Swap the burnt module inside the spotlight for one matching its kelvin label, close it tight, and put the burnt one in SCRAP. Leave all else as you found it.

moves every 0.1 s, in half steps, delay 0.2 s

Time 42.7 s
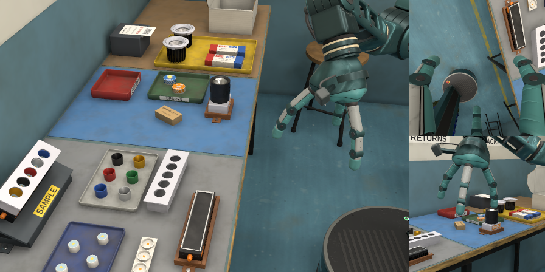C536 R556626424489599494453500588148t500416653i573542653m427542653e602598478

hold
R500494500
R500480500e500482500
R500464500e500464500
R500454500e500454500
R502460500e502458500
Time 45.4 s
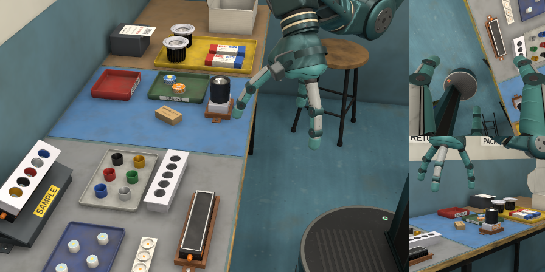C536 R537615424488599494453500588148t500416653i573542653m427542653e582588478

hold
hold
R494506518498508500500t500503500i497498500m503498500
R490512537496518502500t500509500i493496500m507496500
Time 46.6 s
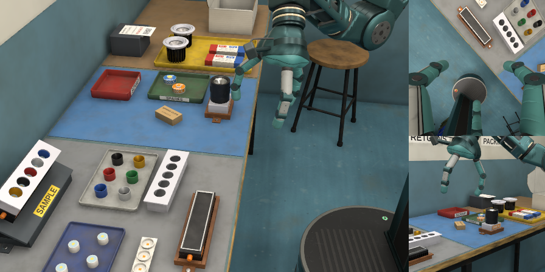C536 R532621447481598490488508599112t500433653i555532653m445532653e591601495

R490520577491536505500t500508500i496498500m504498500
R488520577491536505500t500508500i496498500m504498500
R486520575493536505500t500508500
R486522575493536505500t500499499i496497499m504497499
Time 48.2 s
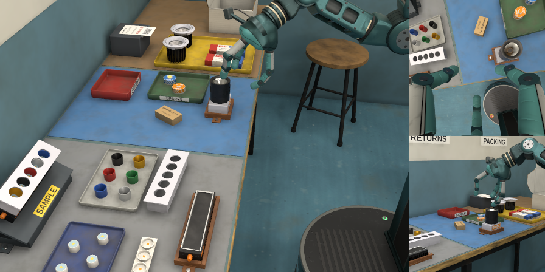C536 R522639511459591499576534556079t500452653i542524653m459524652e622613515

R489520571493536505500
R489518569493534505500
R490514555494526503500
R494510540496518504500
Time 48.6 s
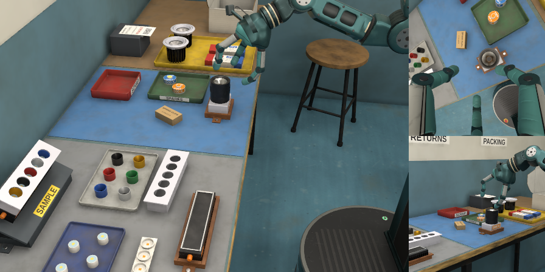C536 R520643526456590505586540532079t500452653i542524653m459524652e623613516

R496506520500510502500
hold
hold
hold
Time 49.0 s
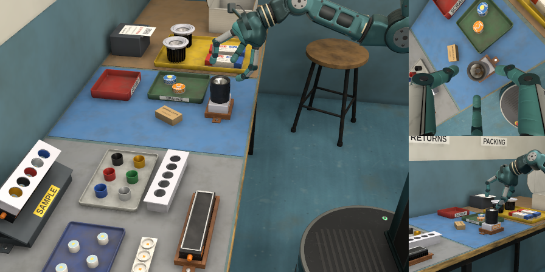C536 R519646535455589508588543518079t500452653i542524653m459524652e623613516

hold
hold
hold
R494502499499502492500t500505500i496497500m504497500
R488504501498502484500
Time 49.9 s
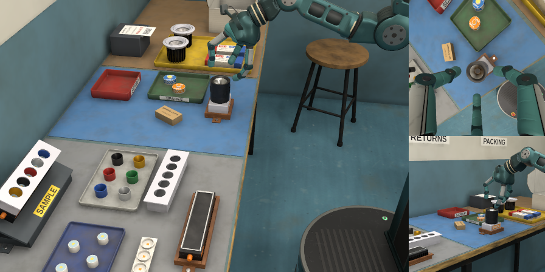C536 R516647535467594507594531515070t500457653i538522653m462522653e616612518

R484514502494506465500t500506499i493496499m507496499
R486516501494506465500t500498501i502501501m498501501
R490520501495506467500t500498500
R492520501495506469500
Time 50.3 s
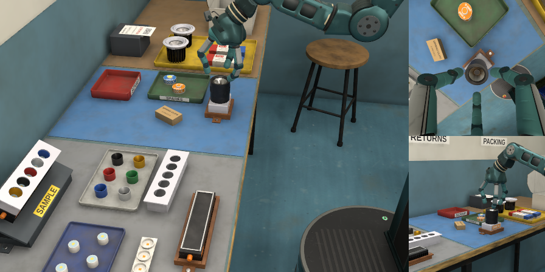C536 R513650536492600504599508510058t500463652i532519652m468518652e601608521

R496528500496504478500m498501500
R500534500499502488500
R502536500
R502532500500500500500t500502500i497498500m503498500
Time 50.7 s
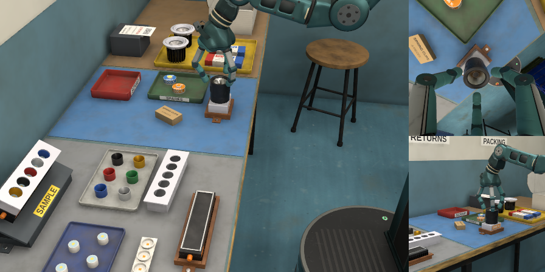C536 R512655536510599501599490507063t500460652i534520653m466520653e588602523

R500522500t500508500i492495500m508496500
R500510500t500512500i491495500m510494500
Rt500507498i491495497m509495497
Rt500516494i478487490m521488491
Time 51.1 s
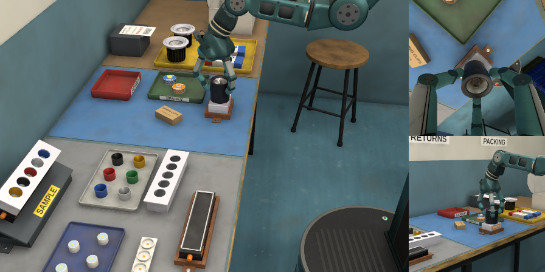C536 R513661536512599501599488506054t500464652i530517653m470518653e588601523

Rt500527488i466480480m533481481
Rt500529487i465479478m534481480
hold
R498500500500494500500
R498498500500486500500t500527488i466480479
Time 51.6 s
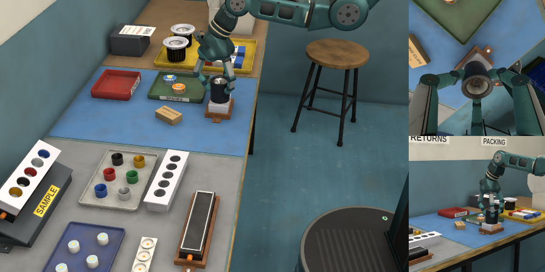C536 R513661536512599501599488506049t500466652i528516652m472516652e588601523

R500498500500464500500
R500500498500440498500
R500498498500418498500
R502498498500402500500
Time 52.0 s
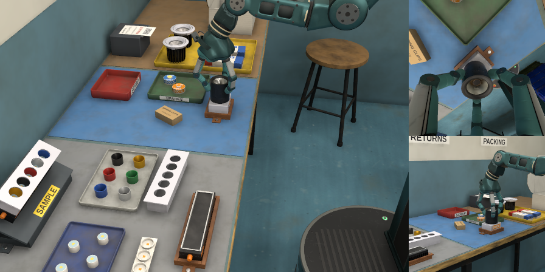C536 R512662536511599502598488518049t500467651i528516652m472516652e588601524

R502500500500394500500
R502500500500394500500
R502498498500394500500
R502498500500396500500
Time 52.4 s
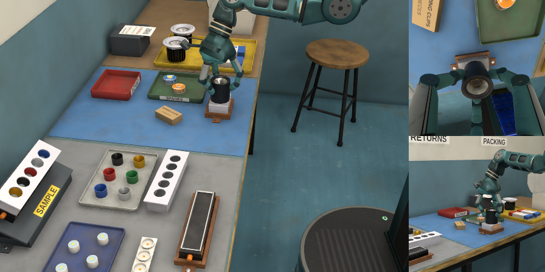C536 R513661536508599509566488574049t500467651i528516652m472516652e583598527

R500500500500394500500
R500500500500394498500
R502498500500396498500
R502498500500396500500
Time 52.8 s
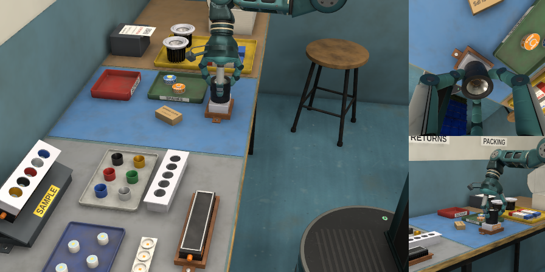C536 R513661536499599512497488599049t500467651i528516652m472516652e576591529

R502498500500396500500
R500498500500394500500
R500498500500394500500
R500498500500394500500
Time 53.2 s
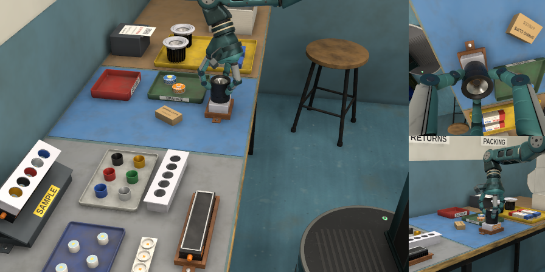C536 R513661536491599508430488570049t500467651i528516652m472516652e567583529

R500498502500394500500
R500498502500394500500
R500498500502396500500
R500500500502398500500
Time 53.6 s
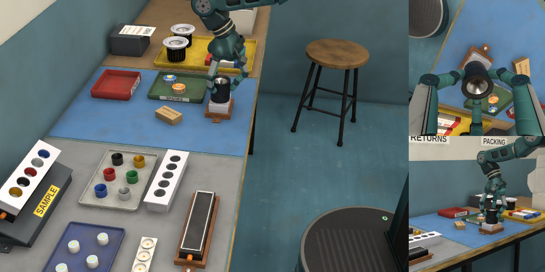C536 R513661536488599500401488502049t500467651i528516652m472516652e563579526

R500500500500410500500
R500498502500426500500t500521492i473484486m527485486
R500498500500452500500t500507498i490494497m510494497
R500500500500474500500t500499500i500500501m500500501
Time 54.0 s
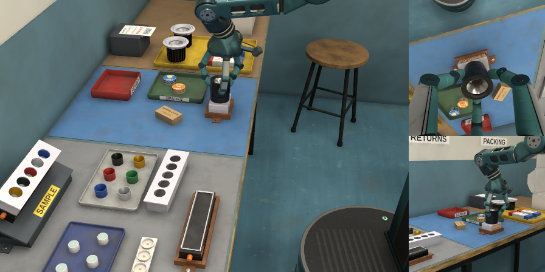C536 R513661536491599492424488436049t500467651i528516652m472516652e568585522

Rt500499500i501501500m499500500
R502500500t500499500m499501500
R502500500500500500500t500498500i501501499m498501499
Rt500497500i502501500m497501500
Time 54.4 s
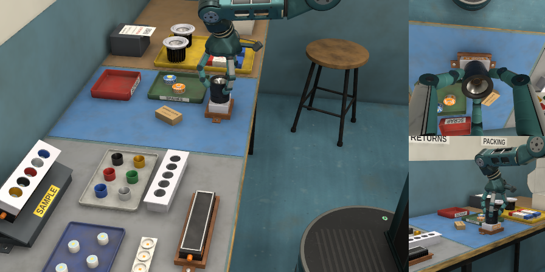C536 R512661536493599490442488420053t500464652i530517653m470517653e570588521

Ri503502500
Rt500499500i503502500m497501500
R500500500500506500500t500499500
R500500500500514500500i502501500
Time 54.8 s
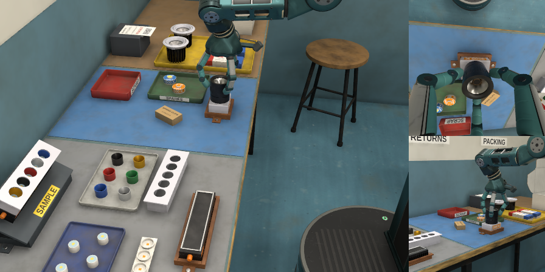C536 R513661536493599490442488420058t500462652i532518652m468519652e571588521

R500500500500536500500t500499501
R500500500500560500500t500499501
R500500498500582500500
R500500498500598500500
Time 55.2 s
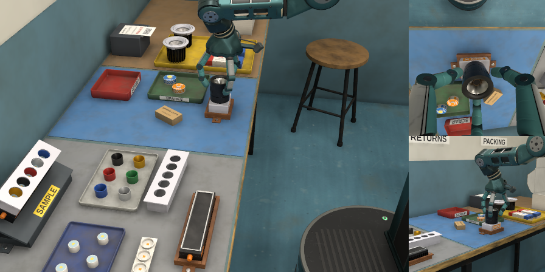C536 R513661536492599491432488428062t500461652i534520652m466520652e569587521

R500498498500606500500
R500498500500608500500
R500500500500608500500
R500500500500608500500
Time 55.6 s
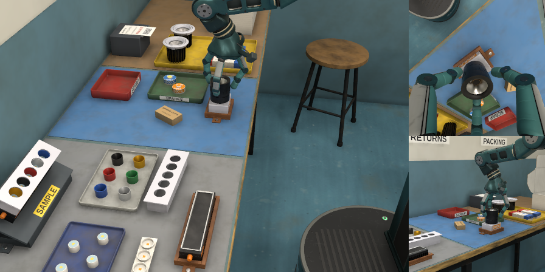C536 R513661536488599498402488485063t500460653i535520652m466520652e564580525

R500498500500608500500
R500500500500608500500
R500500500498608500500
R500500500498608502500
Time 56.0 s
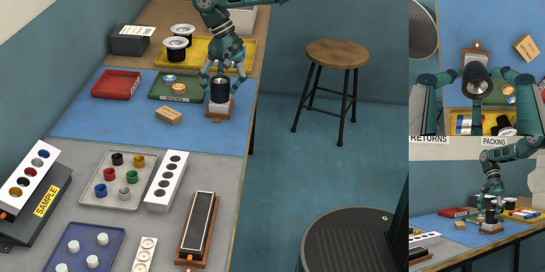C536 R512661536490599508420488558063t500460653i535520652m466520652e565581528

R500500500500608502500
R500502500500608500500
R500500500500608500500
R500500500500608500500
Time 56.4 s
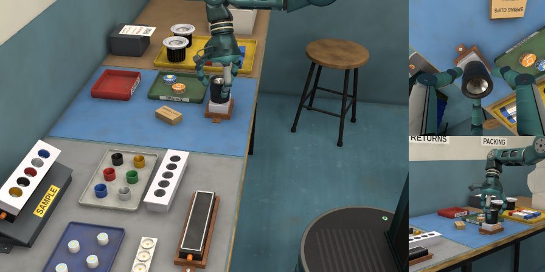C536 R512661536497599512475488596063t500460653i535520652m466520652e574590529

R500500500500606500500
R500500500500604500500
R500500500500592500500
R500500500500574502500t500503500i498499500m502499500
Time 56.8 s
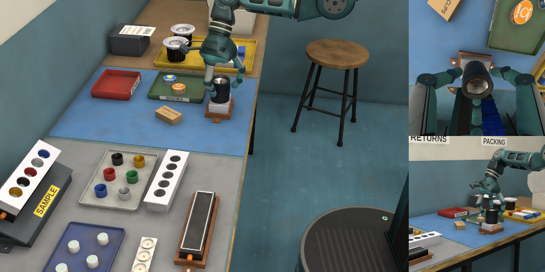C536 R512661536506599511550488586063t500460653i535520652m466520652e582597527

R500500500500548502500t500509500i493496500m507496500
R500500500500524500500t500506500i496498500m504498500
R500500500500504500500t500508497i490494497m510494497
R500502500500488500500t500518493i478488491m522488491
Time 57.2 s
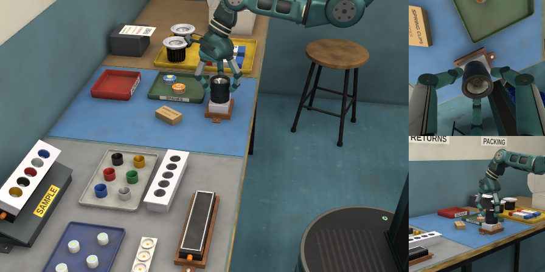C536 R512661536511599505591488540058t500463653i533519652m468519652e586600525

R502500500500466500500t500528488i467481482m533481482
R502498500502442498500t500528487i465480480m534480480
R502500500502418498500
R502498500500400500500m533481481
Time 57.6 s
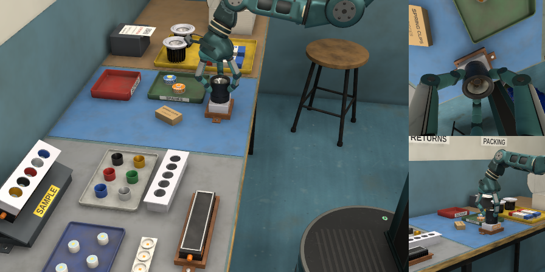C536 R512661536510599505588488547050t500467652i529517651m472516651e586600525

R502498500498392500500t500527488
R502498502500390500500
R502498502500390500500
R502498500500392498500
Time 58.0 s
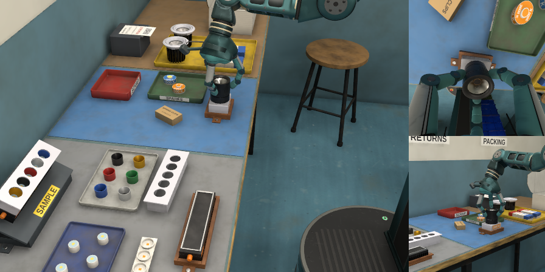C536 R512661535505599511540488591049t500468651i529517651m472516651e580596528

R502498500500392498500
R502498500500392498500
R502498502500392500500
R500498500500392500500
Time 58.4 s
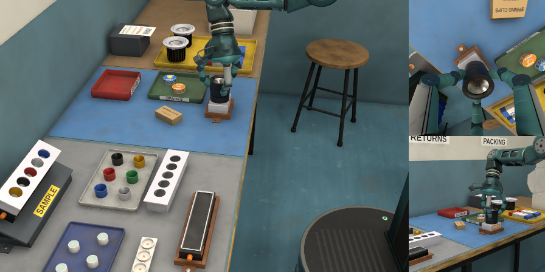C536 R513661536495599511465488593049t500468651i529517651m472516651e572588530

R500498500500392500500
R500498500500392500500
R500498500500392500500
R500498500502392500500
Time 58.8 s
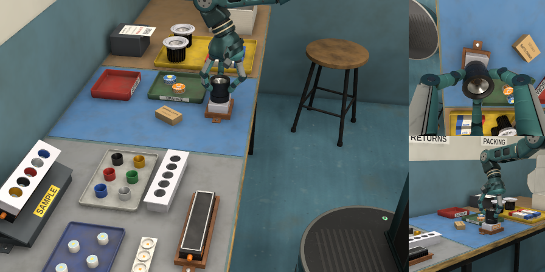C536 R513661536489599505410488541049t500468651i529517651m472516651e564580528

R498498500500392500500
R498498500500394500500
R500498500500406502500
R500498500500424502500t500520492i473484487m526485487
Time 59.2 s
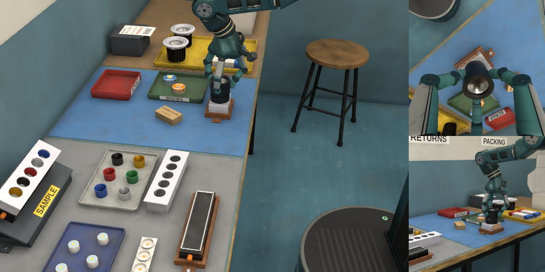C536 R513661536489599496407488466049t500468651i529517651m472516651e565582524

R500498500500452500500t500507498i490494497m510495497
R500498500500476500500t500499500i501500500m500500501
R500500500500496500500t500499500m499501500
R500500498500512500500t500499500i501501500m499501500
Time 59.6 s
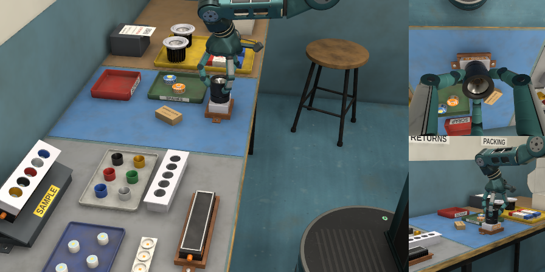C536 R513661536493599490438488422050t500467651i529517652m472516651e570588521

R502500498500536500500t500499500i501501500m499501500
R502500498500558500500t500497500i503502500m498501500
R500500498500582500500i502501500m498501500
R500500498500598500500t500499500
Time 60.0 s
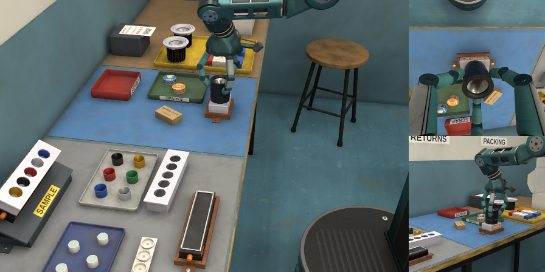C536 R513661536492599491436488424054t500465652i531518652m469518652e569587521

R500498500500608500500t500499500i501500500m498501500
R502498500500608500500t500498500i501501500m498501500
R500500500500608500500
R502500500500608500500
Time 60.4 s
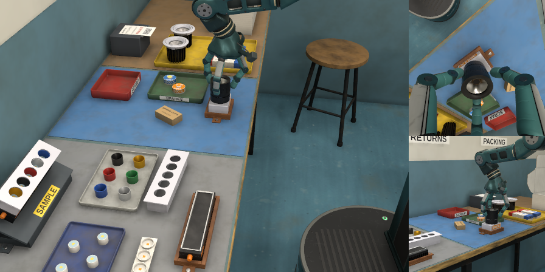C536 R513661535488599497404488475059t500462652i533519652m467519652e564580524

R500500500500608500500
R500500500498608500500
R498500500498608500500
R500500500500608500500
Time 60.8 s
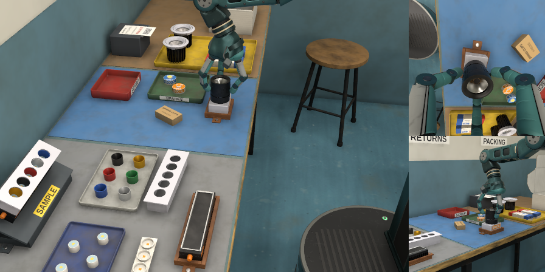C536 R513661536490599508420487558062t500460652i534520652m466520652e566582528

R500500500500608500500m499500500
R500500500500608502500
R500500500500608502500
R500500500500608500500
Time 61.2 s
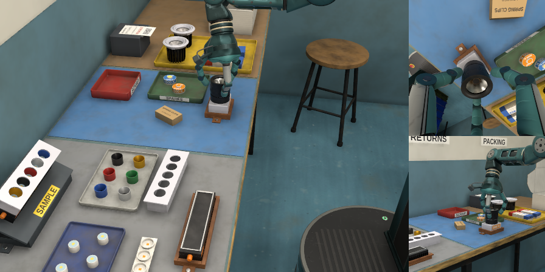C536 R512661536498599512484488598062t500460652i534520652m466520652e573589529

R500500500500606500500
R500502500500604500500
R500502500500592500500
R498500500500574502500t500501500i498499500m502499500
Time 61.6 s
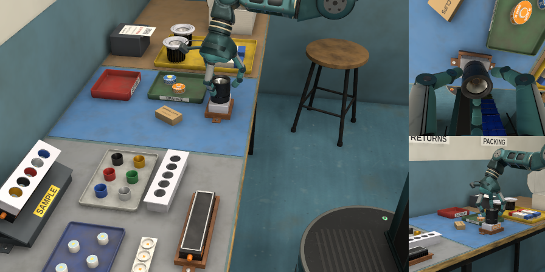C536 R512661536507599510557487581063t500460652i534520652m465520652e582597527

R500500500500548502500t500507500i493496500m507496500
R500500500500526500500t500511500i491495500m510494500
Rt500501500i497498499m503498499
Rt500509497i486492495m514492495
